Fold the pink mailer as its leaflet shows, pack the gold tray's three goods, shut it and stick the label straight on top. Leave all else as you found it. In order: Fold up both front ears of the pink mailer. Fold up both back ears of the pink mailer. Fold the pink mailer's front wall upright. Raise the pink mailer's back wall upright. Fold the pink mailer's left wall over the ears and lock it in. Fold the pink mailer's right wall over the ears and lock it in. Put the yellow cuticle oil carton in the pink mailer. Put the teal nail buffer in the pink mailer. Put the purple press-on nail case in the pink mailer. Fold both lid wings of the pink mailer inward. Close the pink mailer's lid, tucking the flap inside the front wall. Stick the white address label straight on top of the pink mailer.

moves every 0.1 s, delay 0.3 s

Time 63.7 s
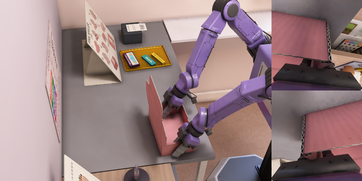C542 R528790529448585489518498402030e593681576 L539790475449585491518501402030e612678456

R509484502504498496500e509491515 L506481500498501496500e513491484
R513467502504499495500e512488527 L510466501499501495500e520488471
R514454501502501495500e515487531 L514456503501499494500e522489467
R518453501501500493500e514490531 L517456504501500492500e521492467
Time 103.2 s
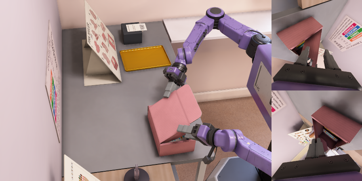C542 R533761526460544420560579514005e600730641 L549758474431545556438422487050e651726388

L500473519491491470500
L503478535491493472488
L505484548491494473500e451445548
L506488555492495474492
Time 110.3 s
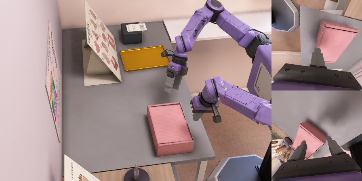C542 R538762545473590465558544569070e597715636 L561762497480596521403483483000e619689418

R491500566500514509500
R492498566500512508497
R493499566501509506500 L500500500
R493498566501508505500
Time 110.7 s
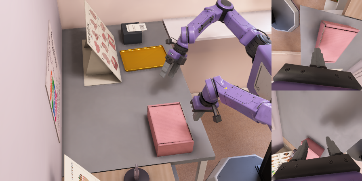C542 R534762570454584471564553555061e614724648 L561762497480596521403483483000e619689418

R493498566501507504500
R493498566500507505496
R494498566500507505500e531516504
R495498566500507505500
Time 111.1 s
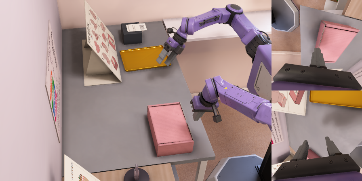C542 R531762594446581477566558548058e629734653 L561762497480596521403483483000e619689418

R495498565501507504500
R494497565501507504497
R494497565500507505500
R494497565500507505500
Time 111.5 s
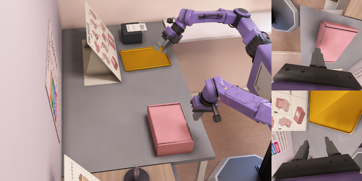C542 R528761619439577481566562542054e639739654 L561762497480596521403483483000e619689418

R495498566500507505500
R494498565500508505497
R494497565500509505500
R492496563500510507500
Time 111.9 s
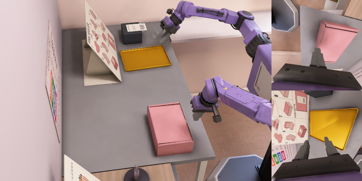C542 R526760643433573487565566537051e643742654 L561762497480596521403483483000e619689418

R490495561501515510500
R488493559501520513484
R486491557500525517500
R486489552500527519500
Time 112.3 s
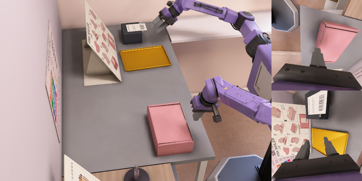C542 R523759667426567496564572528048e643743654 L561762497480596521403483483000e619689418

R490492534500519514500
R495495515
hold
R499499499500501501500
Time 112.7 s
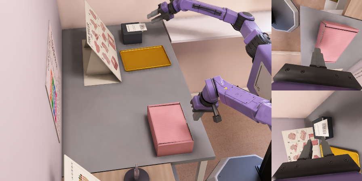C542 R518756686416551519554584510032e643744654 L561762497480596521403483483000e619689418

hold
hold
hold
R506518509499501506500
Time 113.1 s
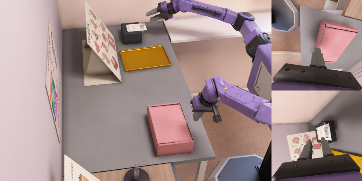C542 R517755686416550521552585508032e643744654 L561762497480596521403483483000e619689418

R510535516499501512500
R504544518498501514500
R492538513498501511497
R482526506499500507500
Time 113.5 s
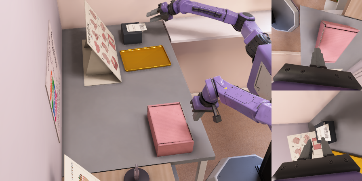C542 R519761689413544521547588507032e647746653 L561762496480596521403483483000e619689418

R478515500500500503500
R482506498
R488502499
R494499500
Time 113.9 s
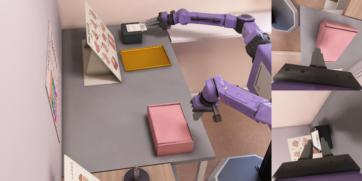C542 R514772692409535521537593505029e643746654 L561762497480596521403483483000e619689418

R498495500500500500497
R501494499
R503496500
R503498500
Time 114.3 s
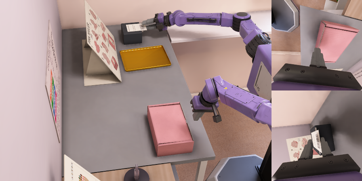C542 R511772692409535521537593505026e640744654 L561762497480596521403483483000e619689418

hold
hold
R500500500500500500474
hold
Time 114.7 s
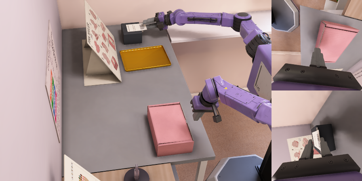C542 R512771692409535521537593505026e641744654 L561762497480596521403483483000e619689418

hold
hold
hold
hold
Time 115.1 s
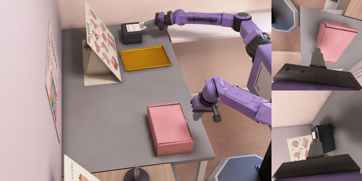C542 R512771692409535521537593505000e641744654 L561762497480596521403483483000e619689418

hold
R501485500500500497500
R502471500501500494500
R503460500501500492500
R504461496501500492500 L498500498
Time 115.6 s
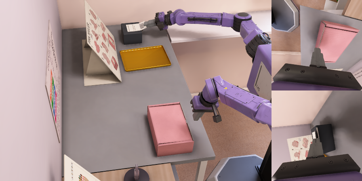C542 R512771692409535521537593505000e641744654 L561762497480596521403483483000e619689418

R503471477 L483501493502501498500
R502484456501500497500 L466503487505501496500
R501492441e510508499 L455504483506501494500
R501494436500500499500e507507499 L453505481506501494500
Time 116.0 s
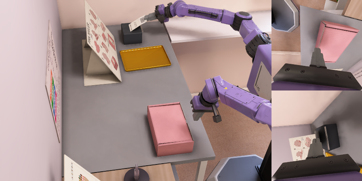C542 R513758691412543521545589507000e641743654 L560762496480596521403483483000e618690418

R501494435e504505499 L453504482506501495500
R502495437500500499500 L453504483507501495500
R502494436 L453504483507501495500e477525509
R502494436 L456504483506501495500e477525513
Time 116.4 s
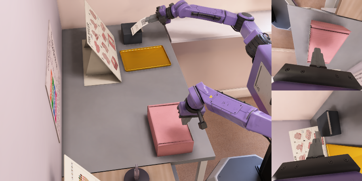C542 R514754670413545522547588507000e644745654 L545763490487595528402492484000e611698418

R501494435500499499500 L470503488504500497500
R501494436
R502494437 L497499499
R503494437499500499500
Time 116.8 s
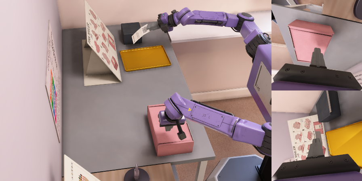C542 R515752647414545522548588507000e642744654 L528765483494593536401500485000e603706422

R502494437
R501494437500500498500
R501494437
R501494437
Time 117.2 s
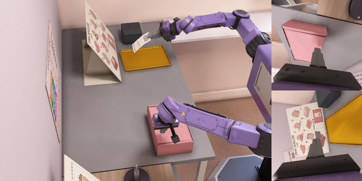C542 R516749623414546522549587507000e632737654 L526765483494593537401500485000e603707422

R501494437500499498500
R501494437
R501494437500500498500
R502495437500500498500e454466465
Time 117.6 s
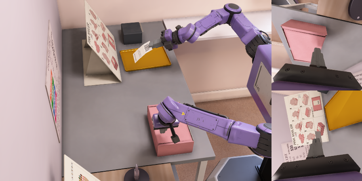C542 R517747600415547522550586507000e617725649 L526765483494593537401500484000e603707422

R504497437500500498500
R507499438500499498500
R510502439500499498500
R513503439e469475451
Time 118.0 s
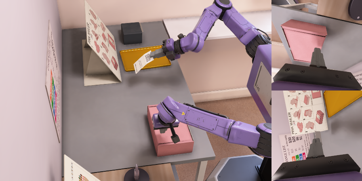C542 R518745577416550522552585508000e600712637 L526765483494593537401500484000e603706422

R515506439500500499500e471479448
R517507439500500498500e475482445
R517507439e479483442
R518507439e483485441
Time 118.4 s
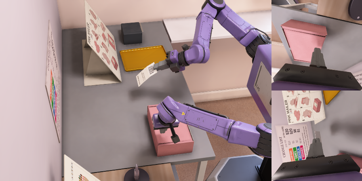C542 R522746554417551522554584508000e588702619 L526765483494593537401500484000e603707422

R517507440500499499500e487488440
R517508440e491492439
R517508440e495496439
R517508443500499499500e498500443
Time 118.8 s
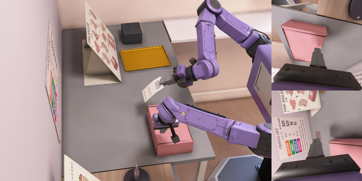C542 R528749531418552522555583508000e582696596 L526765483494593537401500484000e603706422

R512505461
R506502482
hold
L500500502
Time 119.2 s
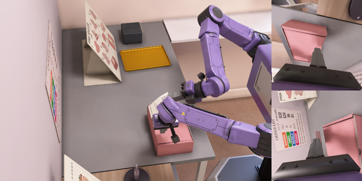C542 R535751509418553522556582509000e581695576 L526765482494593537401500484000e603706422

R499500501500500500500
hold
hold
hold
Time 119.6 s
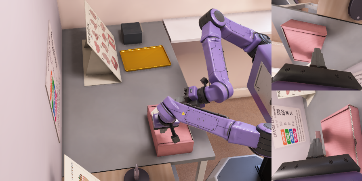C542 R536752507418554521556582509000e581695575 L526765483494593537401500484000e603706422

hold
hold
R508510502
R516521504
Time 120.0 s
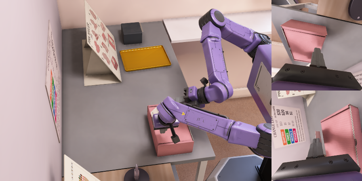C542 R536752507418554522556582509000e581695575 L526765483494593537401500484000e603706422

R521528504e500502493
R521528504e499504491 L501500503
R518527503e498506491 L502502517
R513525502e498506491 L503504533
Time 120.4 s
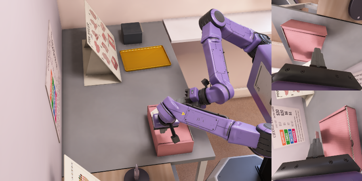C542 R539756508418553522556582509000e582695573 L526765483494593537401500484000e603707422

R509524502e497508490 L504507545500501500500
R507522501e497508491 L503508548
R504515501 L502511547
L501514542
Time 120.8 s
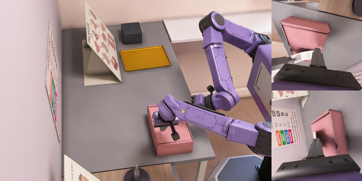C542 R545766509418553522556582509000e581697570 L527766490494593537401500485000e600706427

L500518528
L500520513
L500514503
R501501500500500499513
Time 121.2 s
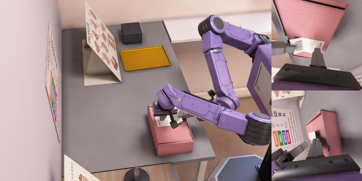C542 R546771509418553522556583509000e580699568 L527770507495593537401500485000e595707436

hold
L500504500
hold
R501499500
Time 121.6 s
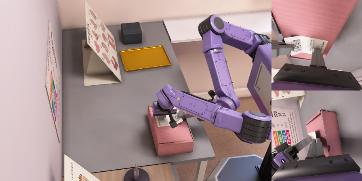C542 R546771509418553522556582509013e580699569 L527774509494593537401500485000e595708437

R508498501
R516496502
R522495503
R522495503e507489496
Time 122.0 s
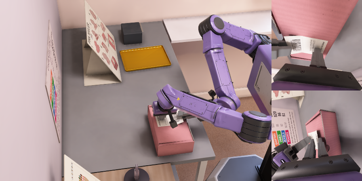C542 R547771509418554522556582509013e581698568 L527774509494593537401500485000e595708437

R515497503
hold
hold
hold
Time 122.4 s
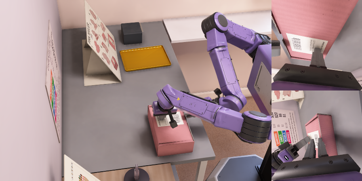C542 R555769511418553521556582509013e583694567 L527774509494593537401499485000e595708437

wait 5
R498500499
hold
hold
hold
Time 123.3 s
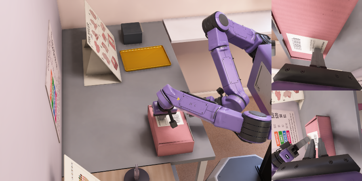C542 R556769511418554522556582509013e583694567 L527774509494593537401500485000e595708437

R498494512 L499496499
R496487524500500500506 L500489499
R495481532e502490539 L513490501
R495480534500500500516 L528496504500499500500
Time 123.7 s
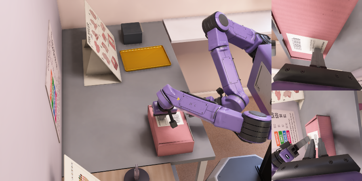C542 R555769511418554522556582509013e583694568 L527774509494593537401500485000e595708437

R495480533 L527507503e507495487
R495482531500500500513 L515513501
R497488521 L504512500
R498495510500501500506 L500505500
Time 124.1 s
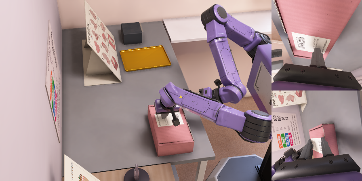C542 R553762522418554521556582509031e584690583 L533772509494593537401500484000e598704433

L501496500
L505489501
L519490503
L531497505
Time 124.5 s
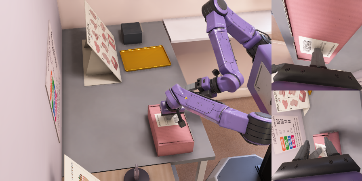C542 R552758529418554521556582509050e586689590 L535774509494593537401500484000e598705432

L527507504
L514513502
L503511500
L500504498
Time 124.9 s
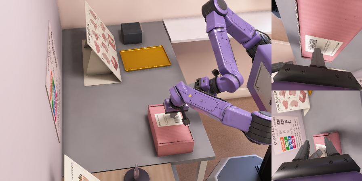C542 R552758529418554522556582508050e586689590 L542772511494593537401500484000e601701430

L500488493
L500473486500501499510e510494488
L500463476500500500507e515492482
L501464467500500500540e518493478
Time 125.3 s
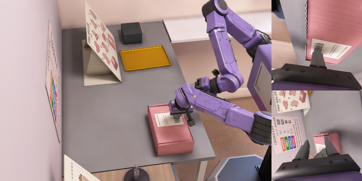C542 R552758529418554522556582508050e586689590 L544774511494593537401500484000e601701429

L502467463e520494476
L501469464e519496479
L500479475
hold
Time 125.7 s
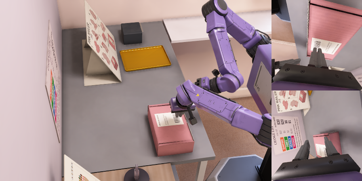C542 R552758529418554522556582508050e586689590 L545762501494593537401500484022e608698422

hold
hold
hold
hold
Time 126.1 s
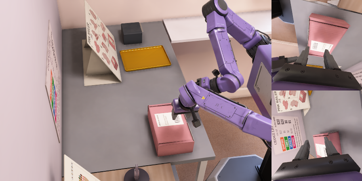C542 R552758529418554522556582508050e586689590 L545755493494593538401500484050e612697418

hold
hold
hold
hold
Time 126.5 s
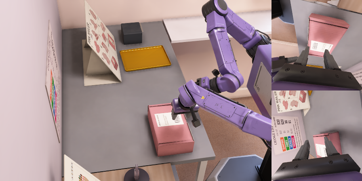C542 R552758529418554522556582508050e586689590 L545755493494593537401500484050e611697418

hold
hold
hold
hold
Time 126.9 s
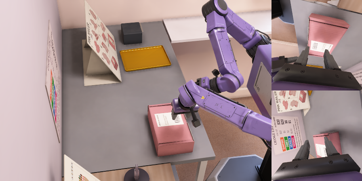C542 R552758529419554522556582508050e586689590 L545755493494593537401500484050e611697418

hold
hold
hold
hold
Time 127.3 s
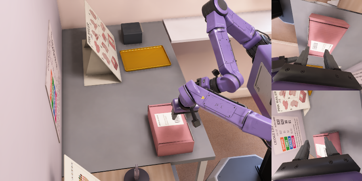C542 R552758529418554522556582508050e586689590 L545755493494593537401500484050e611697418

done
